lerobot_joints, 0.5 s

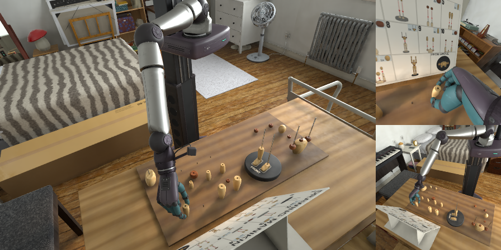R joints 76 92 31 51 2 7 -19, 468 -566 54, 32 18 -93, 50 -87 0, 19, tips 15 23 124, 15 71 125, 6 43 74, -10 40 66, -21 39 59. Torso joints 880. Base. Camera 764 -793 721, -55 53 -64, 74 67 -8
{"j1.pos": 75.9, "j2.pos": 91.9, "j3.pos": 31.1, "j4.pos": 51.2, "j5.pos": 1.5, "j6.pos": 6.9, "j7.pos": -19.5, "grip.pos": 20, "thumb_x.pos": 15.2, "thumb_y.pos": 22.7, "thumb_z.pos": 124.0, "index_x.pos": 15.4, "index_y.pos": 71.1, "index_z.pos": 125.1, "middle_x.pos": 6.3, "middle_y.pos": 43.1, "middle_z.pos": 74.0, "ring_x.pos": -9.8, "ring_y.pos": 40.1, "ring_z.pos": 66.1, "little_x.pos": -21.0, "little_y.pos": 39.4, "little_z.pos": 59.4, "t1.pos": 880.1, "forward.pos": 0.0, "left.pos": 0.0, "turn_left.pos": 0.0}

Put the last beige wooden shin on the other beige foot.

{"j1.pos": 75.9, "j2.pos": 91.9, "j3.pos": 31.1, "j4.pos": 51.3, "j5.pos": 1.5, "j6.pos": 6.9, "j7.pos": -19.5, "grip.pos": 9, "thumb_x.pos": 15.4, "thumb_y.pos": 30.2, "thumb_z.pos": 124.0, "index_x.pos": 15.5, "index_y.pos": 62.4, "index_z.pos": 125.2, "middle_x.pos": 6.6, "middle_y.pos": 43.1, "middle_z.pos": 73.4, "ring_x.pos": -9.8, "ring_y.pos": 40.1, "ring_z.pos": 65.7, "little_x.pos": -21.6, "little_y.pos": 39.4, "little_z.pos": 59.5, "t1.pos": 880.2, "forward.pos": 0.0, "left.pos": 0.0, "turn_left.pos": 0.0}
